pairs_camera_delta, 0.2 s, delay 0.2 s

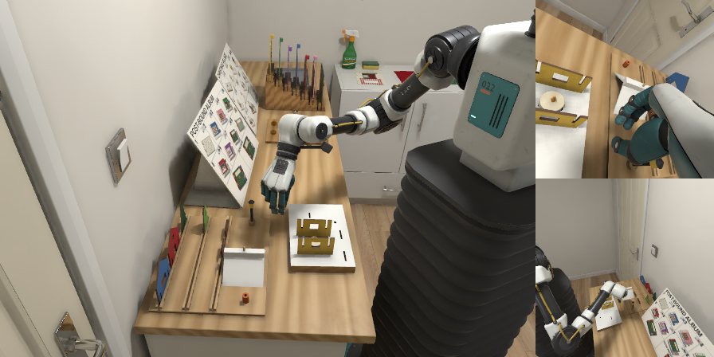R 39 79 1108, -2 83 56, -42 50 -76, 16, tips 15 31 124, 24 62 125, 7 63 126, -10 41 66, -21 39 59. Base. Camera 810, 0 -82 -57

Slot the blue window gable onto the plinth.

position x=-1 y=+1 z=-2 rotation rx=+0.2 ry=+0.0 rz=+0.0 grip=+1 thumb thumb_x=+0 thumb_y=-1 thumb_z=+0 index index_x=+0 index_y=+1 index_z=+0 middle middle_x=+1 middle_y=+0 middle_z=+0 ring ring_x=+0 ring_y=+0 ring_z=+0 little little_x=+0 little_y=+0 little_z=+0 | base forward=+18 left=+38 turn_left=+8.2
